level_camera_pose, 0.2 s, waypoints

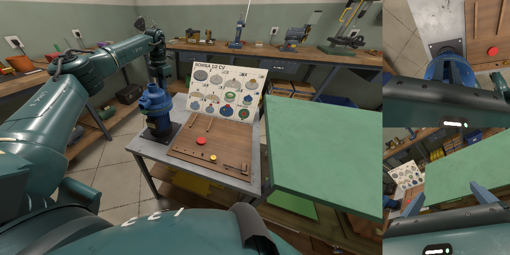R 535 12 -84, 26 50 82, 92 14 -38, 110. L -135 285 578, 0 100 0, 71 0 -71, 14. Base. Head 20 42. Camera 495, 0 67 74, 100 0 0
R634503229526550582592514462110 L466571395500600500571500429014 B500500500 E500500

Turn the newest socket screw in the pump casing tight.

L465571395501600500596499474013 E499500
